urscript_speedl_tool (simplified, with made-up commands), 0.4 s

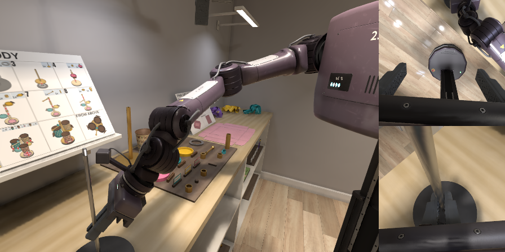R -185 335 323, -63 75 -22, -33 0 94, 8. L 23 -77 284, 0 100 0, -12 0 99, 110. Base. Camera 443, 1 29 96, 100 -4 0

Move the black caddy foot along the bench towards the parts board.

right: speedl(in_tool([0.022, 0.051, -0.113, 0.00, -0.01, 0.00]), a=5)
right: rq_move(255)
left: speedl(in_tool([-0.003, -0.001, -0.001, 0.00, 0.00, 0.00]), a=5)
left: rq_move(0)
set_base([0.000, 0.000, 0.000])
